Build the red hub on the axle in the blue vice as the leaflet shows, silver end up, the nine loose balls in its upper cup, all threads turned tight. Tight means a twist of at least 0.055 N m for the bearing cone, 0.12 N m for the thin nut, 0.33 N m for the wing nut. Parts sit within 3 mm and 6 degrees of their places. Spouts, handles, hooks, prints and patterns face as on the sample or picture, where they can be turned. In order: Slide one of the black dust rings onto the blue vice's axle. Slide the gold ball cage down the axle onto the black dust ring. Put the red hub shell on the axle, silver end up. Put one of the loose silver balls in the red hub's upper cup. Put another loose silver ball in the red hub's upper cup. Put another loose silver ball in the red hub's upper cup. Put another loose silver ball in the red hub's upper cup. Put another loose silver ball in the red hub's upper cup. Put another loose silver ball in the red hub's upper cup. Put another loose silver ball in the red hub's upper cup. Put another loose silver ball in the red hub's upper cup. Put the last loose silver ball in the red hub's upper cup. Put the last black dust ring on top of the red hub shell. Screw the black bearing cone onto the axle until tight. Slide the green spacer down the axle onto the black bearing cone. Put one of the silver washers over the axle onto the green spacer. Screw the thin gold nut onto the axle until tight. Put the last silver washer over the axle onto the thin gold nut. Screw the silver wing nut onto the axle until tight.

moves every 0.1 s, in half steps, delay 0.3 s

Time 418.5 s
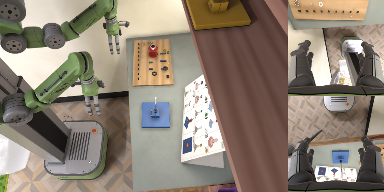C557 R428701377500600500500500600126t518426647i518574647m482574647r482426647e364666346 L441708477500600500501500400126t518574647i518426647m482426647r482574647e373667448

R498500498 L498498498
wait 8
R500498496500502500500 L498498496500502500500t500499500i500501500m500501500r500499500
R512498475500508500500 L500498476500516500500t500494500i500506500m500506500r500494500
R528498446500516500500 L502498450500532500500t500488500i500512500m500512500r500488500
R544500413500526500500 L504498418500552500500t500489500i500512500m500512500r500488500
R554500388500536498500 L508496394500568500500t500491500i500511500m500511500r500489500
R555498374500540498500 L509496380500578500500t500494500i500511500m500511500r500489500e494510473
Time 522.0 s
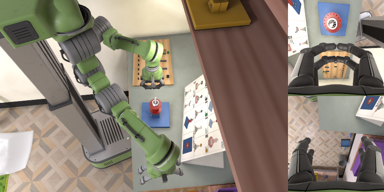C557 R499698295500600500598500521126t518426647i518574647m482574647r482426647e455661353 L494710398499600504400499497000t519509631i518493631m482494630r482507630e432657444

hold
hold
hold
L496520502
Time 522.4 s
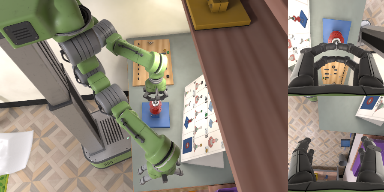C557 R499698295500600500598500521126t518426647i518574647m482574647r482426647e455661353 L497713386500600501400500494000t519509631i518493631m482494630r482507630e437655436

L496542502
L498554504
L500550506
L497538510
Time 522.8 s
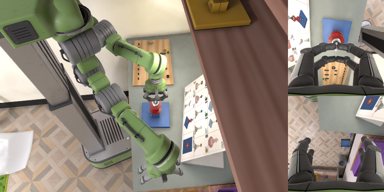C557 R499698295500600500598500521126t518426647i518574647m482574647r482426647e455661353 L496717387500600500400500494000t519509631i518493631m482494630r482507630e437656436

L495524512i500503498m500502499r500498499
L495510510t500499500i500501500m500501500r500499500
Lt500501500i500499500m500499500r500501500
L498498502t500502500i500498500
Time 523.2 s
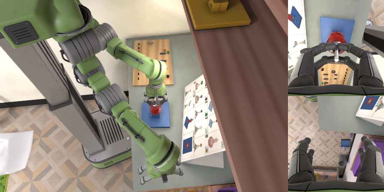C557 R499698295500600500598500521126t518426647i518574647m482574647r482426647e455661353 L497726388500600500400500494000t519509631i518493631m482494630r482507630e437661437

Lt500503500i500497500m500498500r500502500
Lt500506500i500493500m500493500r500506500
Lt500504499r500506500
hold
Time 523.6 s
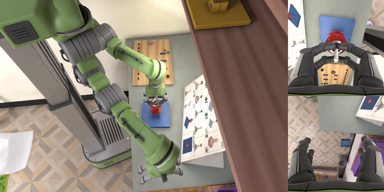C557 R499698295500600500598500521126t518426647i518574647m482574647r482426647e455661353 L496727389500600500400500494003t519510631i518492631m482493630r482508630e436662438

hold
hold
hold
hold
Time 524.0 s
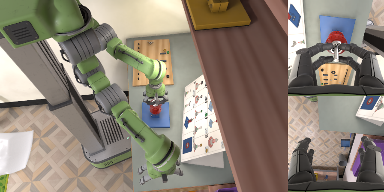C557 R499698295500600500598500521126t518426647i518574647m482574647r482426647e455661353 L496727389500600500400500494013t519515630i518486631m482486630r482513630e436662438

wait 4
L496474494
L497450488
L497436492
L497442510
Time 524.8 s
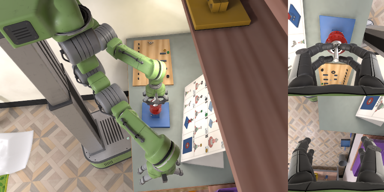C557 R499698295500600500598500521126t518426647i518574647m482574647r482426647e455661353 L496727389500600500400500494014t519515630i518485631m482486630r482514630e436662438

L503464544502498500500
L506490579504494500500e493514538
L510508605506488502500
L511518619508484503500
